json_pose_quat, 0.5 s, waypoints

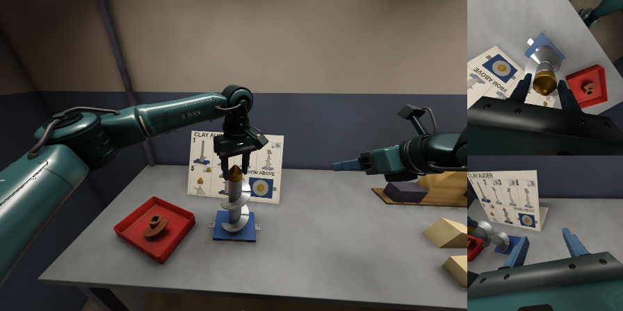R 476 -283 1186, 73 27 -64, 34 -94 0, 68. L 498 18 1133, 1 1 -100, -50 87 0, 53. Base. Camera 120 5 1410, 87 4 -50, 5 -100 0
{"right": {"position": [0.476, -0.283, 1.186], "rotation": [0.076, -0.891, -0.155, -0.420], "gripper": 0.068}, "left": {"position": [0.498, 0.018, 1.133], "rotation": [0.006, -0.257, 0.967, 0.003], "gripper": 0.053}, "base": [0.000, 0.000, 0.000]}

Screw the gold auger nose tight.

{"left": {"position": [0.498, 0.019, 1.133], "rotation": [0.006, -0.732, 0.681, -0.003]}}
